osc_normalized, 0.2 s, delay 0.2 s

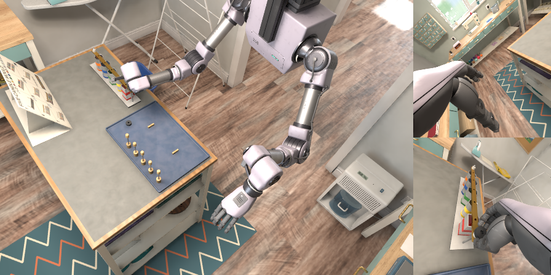R 538 -411 132, 0 0 -100, -37 -93 0, 28, tips 14 26 124, 22 69 125, 5 68 126, -12 43 56, -28 40 51. L 593 425 293, 0 0 -100, -100 0 0, 96, tips 15 12 123, 26 -105 124, 5 -106 125, -16 -106 122, -40 -102 103. Base. Camera 958 645 1292, -40 -42 -82, -80 59 9

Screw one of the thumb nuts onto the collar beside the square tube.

[-0.006, 0.000, -0.001, -0.005, -0.004, 0.611, 0.29, 0.000, 0.000, 0.000, 0.000, 0.000, 0.000, 0.000, 0.000, 0.000, -0.001, -0.001, 0.034, -0.003, -0.002, 0.022, 0.000, 0.000, 0.000, 0.000, 0.000, 0.000, -1.00, 0.000, 0.000, 0.000, 0.000, 0.000, 0.000, 0.000, 0.000, 0.000, 0.000, 0.000, 0.000, 0.000, 0.000, 0.000, 0.000, 0.000, 0.000]
